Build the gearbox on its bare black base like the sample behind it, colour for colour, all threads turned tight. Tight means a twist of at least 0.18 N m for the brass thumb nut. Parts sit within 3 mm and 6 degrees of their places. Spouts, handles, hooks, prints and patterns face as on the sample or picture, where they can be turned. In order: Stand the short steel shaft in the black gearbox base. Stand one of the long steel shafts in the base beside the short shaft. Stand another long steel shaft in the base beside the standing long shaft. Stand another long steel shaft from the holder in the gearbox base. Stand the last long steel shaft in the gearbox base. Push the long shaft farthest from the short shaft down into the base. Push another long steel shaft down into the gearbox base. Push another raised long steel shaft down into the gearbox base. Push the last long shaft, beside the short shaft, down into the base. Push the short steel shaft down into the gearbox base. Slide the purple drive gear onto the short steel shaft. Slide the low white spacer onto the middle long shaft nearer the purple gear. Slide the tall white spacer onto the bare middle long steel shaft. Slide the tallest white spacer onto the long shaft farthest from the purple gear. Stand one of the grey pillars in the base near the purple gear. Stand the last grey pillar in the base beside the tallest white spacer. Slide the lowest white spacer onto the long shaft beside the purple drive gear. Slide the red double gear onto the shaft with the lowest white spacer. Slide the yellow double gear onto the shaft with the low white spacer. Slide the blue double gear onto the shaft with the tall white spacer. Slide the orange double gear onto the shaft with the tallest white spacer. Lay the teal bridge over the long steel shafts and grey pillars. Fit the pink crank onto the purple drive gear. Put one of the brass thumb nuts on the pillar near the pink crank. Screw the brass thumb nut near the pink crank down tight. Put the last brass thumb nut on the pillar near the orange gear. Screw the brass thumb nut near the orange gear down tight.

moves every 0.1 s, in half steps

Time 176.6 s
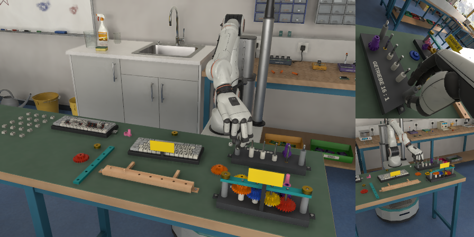C524 R559646516502600496536496407024t521544677i534589678m509588678r486558588l469556580e568554643

R501452502r500500503l500500502
R498442501r500500503l500500502
R498442501r500500503l500500503
R498448501l501500502
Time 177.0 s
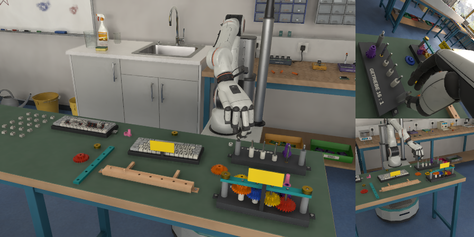C524 R558634516502600496536495407024t521544677i534589678m509588678r486558592l469556584e569555646

R500462500r500499502l501500502
hold
hold
R498500501
hold
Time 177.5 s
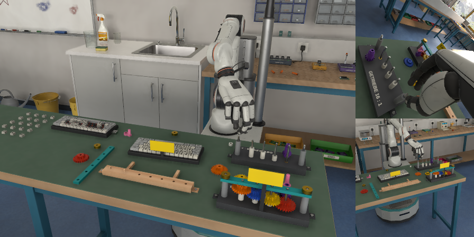C524 R558630516502600496536496407024t521544677i534589678m509588678r486557594l470556585e569555647

Rt500499500i500503501
Rt500486503i499517504m499490492
Rt500465503i495537503m498474466
Rt501453500i491548498m499473442
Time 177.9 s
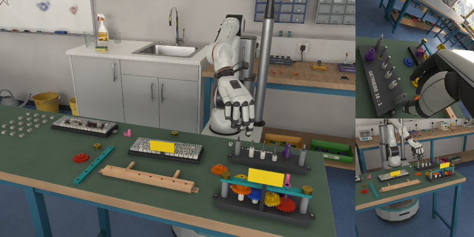C524 R558630516502600496536496407053t521519680i530619682m507566652r486557594l470556585e569555647

Rt501458496i492537495m501490447
Rt500474495i493521495m502499471
Rt500489497m501500490
Rm500500493
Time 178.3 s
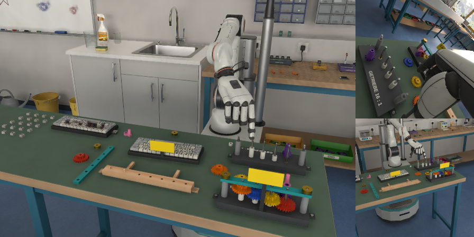C524 R558630516502600496536496407098t521485675i522649676m509560610r486557594l470556585e569555647

Rm500501495
R500502504500496500500t500508501i500489502
R498506519500486500500t500514501i500484502
R498514532500474500500t500515501i500484501
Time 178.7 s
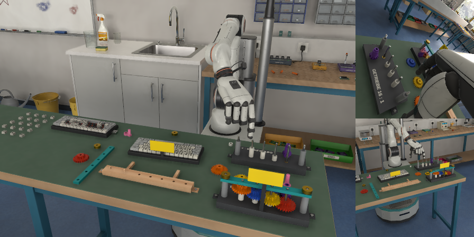C524 R558631519502600496543496410081t522496676i522634678m509562606r486557594l470556585e569555647

R497526539500468500500t500513500i500488500
R495538540503468501500t500513500i500488500
R495542540503468501500t500513500i500488500
R497544539502468499500t500513500i500488500
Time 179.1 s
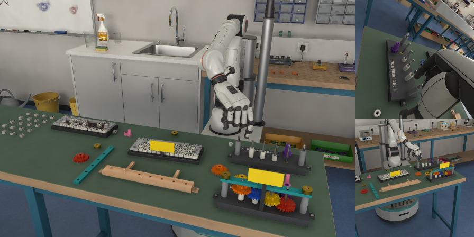C524 R558639528502600496564496423056t522513677i522618678m509562606r486557594l470556585e571555646

R497544539502468499500t500510498i500488492
R497544539503468501500t500509494i500488485
R496542538503470501500t500509487i501489480
R496546538504470500500t501508484i502490487
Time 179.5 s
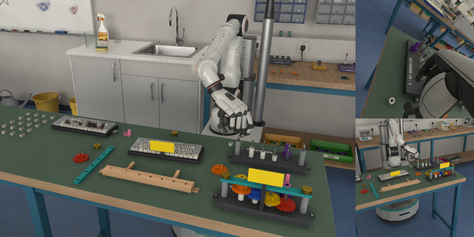C524 R557649536503600497580496440033t522527667i523601659m509562606r486557594l470556585e571554642

R495548536504470500500t500503492i502490494
R497548530503474501500t501505491i501494499
R498544523502484499500t502510494i501495500
R498536514502490499500t502511495
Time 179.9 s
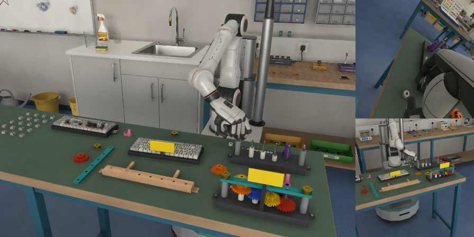C524 R557658542503600498588496453023t523534656i524593657m509562605r486557594l470556585e569553637

R499520507t501509499
Rt500498499i500497499l500500499
Rt500496500i500499500l500499500
Rt500502500
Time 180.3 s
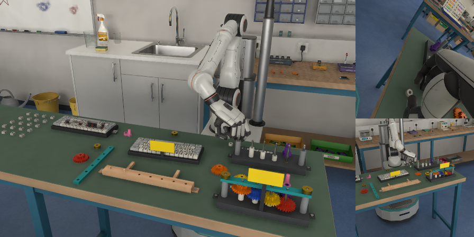C524 R557660543503600499589497455018t524537654i525591656m509562605r486557594l469555585e568553635

R500504500t500503500i500498500m500500499r500500499l501500500
R498520501t500504500i499500500m500501500r501500500
R498530501t500502500r500500501
R498520501i500501500m500500501r500500501
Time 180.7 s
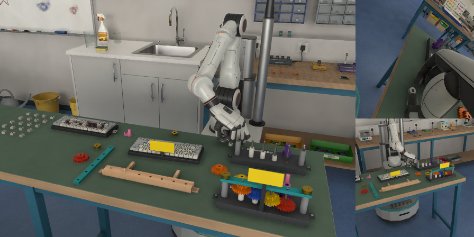C524 R557665543503600499589497455014t524542655i524591657m509562605r486557594l470556585e567552633

hold
hold
Ri500499500
Rt500504500i500495500
R500498500
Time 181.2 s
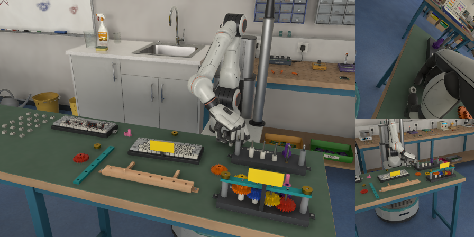C524 R557665543503600499589497455011t524543655i525590657m509562606r486557594l470556585e567552633

Rt500504500i501495500
Rt500503500i501495500
Ri501495500
Rt500503500i500495500
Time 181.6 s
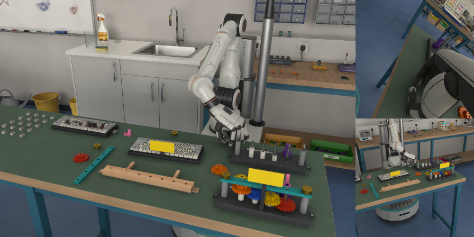C524 R557665542503600499589497455004t524548655i526583657m509562606r486557594l470556585e567552633

Rt500503500i500495500
Rt500504500i500494500
Rt500501499i500498498m500500499r500500499
Rt501503498i501497497m500500496r500501496l500500497
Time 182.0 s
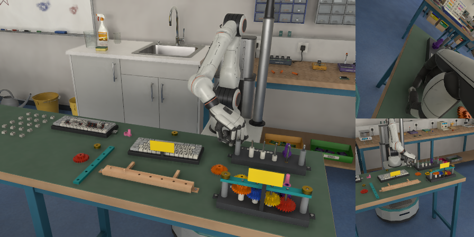C524 R557664542503600499589497455001t524549655i526580658m509561605r486557594l470556585e567552633

Rm500500496r500500496l500500496
Rt501505498i501495498m500500495r500500496
Rt500505498m500500495r500500496l501501497
Rt500506498i501494498m500500496r500500496l501501497
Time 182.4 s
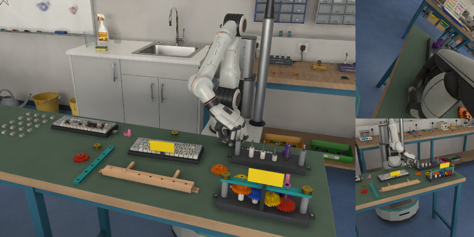C524 R557665542503600499589497455000t525549654i526580656m509562599r486557589l470556580e567552633

Rm500500496r500501496l501501497
Rt500507497i501493497m500500496r500501496l500501497
hold
Rt500508497i501492497m500501496r499501497l500501497
